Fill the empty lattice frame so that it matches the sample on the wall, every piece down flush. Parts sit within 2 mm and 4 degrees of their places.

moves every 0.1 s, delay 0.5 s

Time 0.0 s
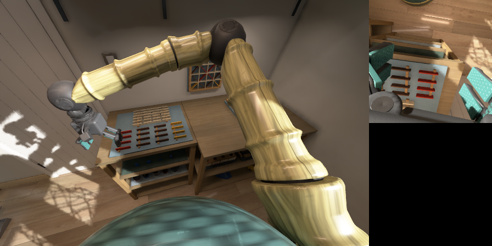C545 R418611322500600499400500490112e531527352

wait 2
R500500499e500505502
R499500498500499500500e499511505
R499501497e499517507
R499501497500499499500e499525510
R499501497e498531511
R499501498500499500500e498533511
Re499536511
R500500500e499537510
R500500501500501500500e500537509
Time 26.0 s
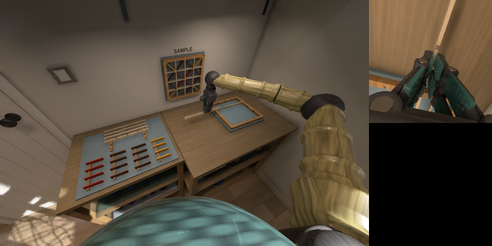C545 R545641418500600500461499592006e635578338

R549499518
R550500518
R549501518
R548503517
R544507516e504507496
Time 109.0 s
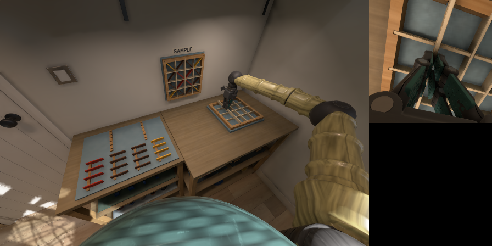C545 R584651438498600501592502539006e641583333

R500503499
R500503499
hold
hold
hold
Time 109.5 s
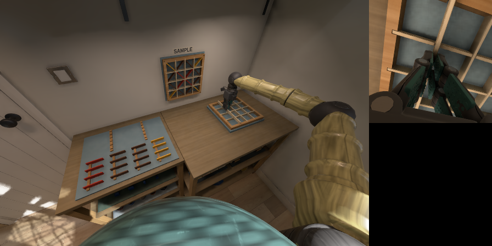C545 R584652438498600501592502539006e641583333

R500503499500500499500
R499505500499500498500
R499506500499500499500
R500504499e500506500
R500503499
R500505499
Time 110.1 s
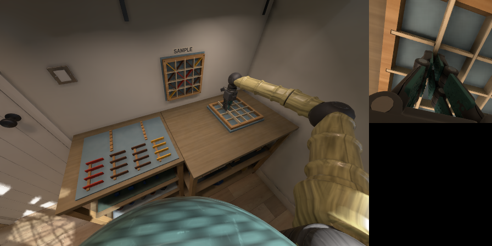C545 R584653438498600501592502539006e641583333

R500506499
R500505499
hold
hold
R500502499499500499510
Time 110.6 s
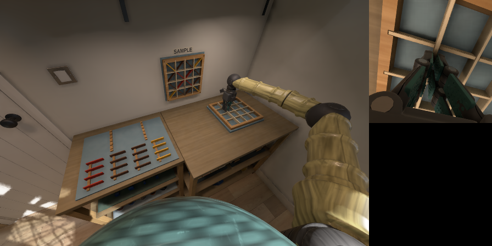C545 R584656439499600499592501539006e640586334

R500502499499500499507
hold
hold
R499494500500500500500
R499486500
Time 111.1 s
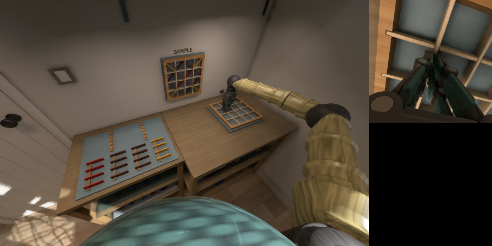C545 R584657439499600500592501539006e640586333

R495480498500499500500
R488476494500496500500
R477478487500492500500
R465484479500487500500
R456490474500484500504e497498502
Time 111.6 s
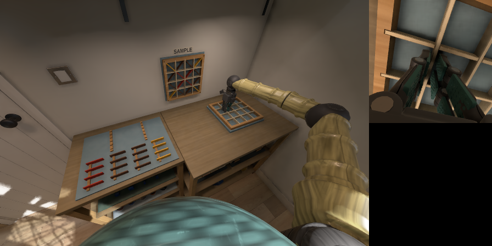C545 R584657438500600499592501539013e640586333

R453495473499483500500e494500505
R452498473499483500500e492500507
R452498473500483500500e490499509
R452499472500483501500e489500509
R452499473499483501500e487500510
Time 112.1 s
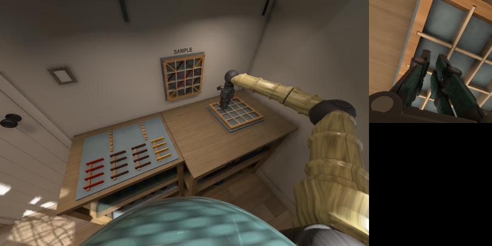C545 R577647435499600500588501547013e640581333

R452501473499482500500e484501512
R452501473499482500500e483501513
R452500473500483501500e481501514
R453499473500483501500e480501513
R453499473500483500500e476500515
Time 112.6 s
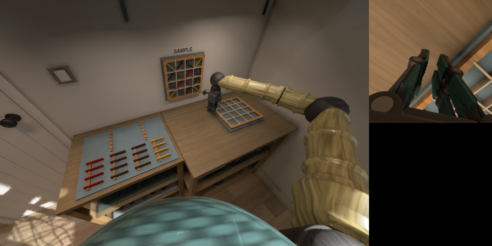C545 R549645418500600500567500575017e636580337

R453500473499483500500e476500515
R452500472499483500500e472501516
R452500472500483500500e471502516
R453499473500483501500e469503515
R453499473500483501500
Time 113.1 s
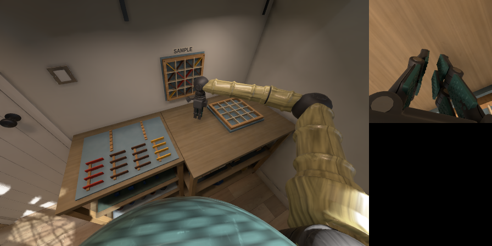C545 R523645404500600500538500592017e626580344

R453500473500483500500
R452501473499483500500
R452502473499483501500
R453504473500483501500
R457507474500483500500
